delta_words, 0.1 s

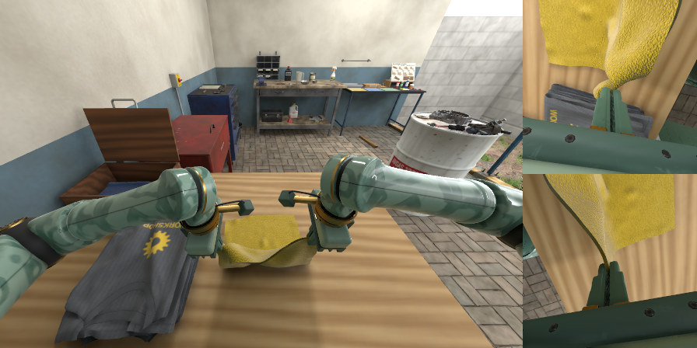R 120 365 242, -7 98 19, 0 -19 98, 3. L -106 388 241, 4 98 19, 0 19 -98, 2. Base. Head 0 36. Camera 1395, 0 59 81, 100 0 0

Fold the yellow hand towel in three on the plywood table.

R right 1 down 22 near 20 tipnear 7 close 3 L down 22 near 19 tipnear 6 close 1
